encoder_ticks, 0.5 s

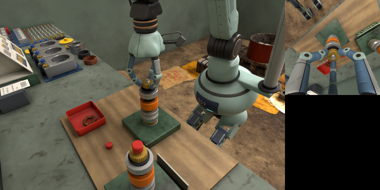R joints -12 8 81 -3 79 -13, 464 87 1066, 1 0 -100, 91 42 1, 29, tips 0 -20 146, 20 13 146, -20 14 147. Torso joints 156. Base. Camera 734 474 1365, -43 -68 -60, -81 58 -7
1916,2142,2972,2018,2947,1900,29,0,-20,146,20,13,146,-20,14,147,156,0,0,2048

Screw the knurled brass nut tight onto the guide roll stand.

1915,2144,2969,2020,2949,2589,14,0,-3,138,-2,2,135,1,0,135,156,0,0,2048
